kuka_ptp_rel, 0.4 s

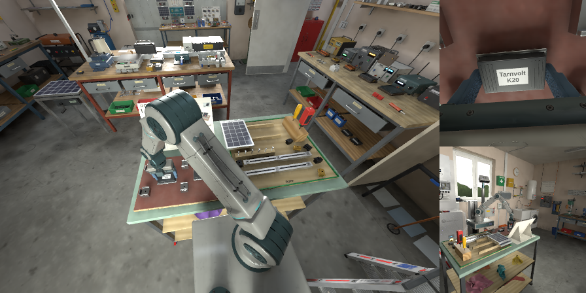R joints -42 43 2 104 -2 34 47, 430 352 40, -1 0 -100, -4 -100 0, 89. Torso joints 609. Base. Camera 0 137 737, 64 -11 -76, -17 -99 0

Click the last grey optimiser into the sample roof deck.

PTP_REL {A1 0.18, A2 0.12, A3 0.14, A4 -0.18, A5 0.10, A6 0.21, A7 -0.17}
GRIP(103.3)
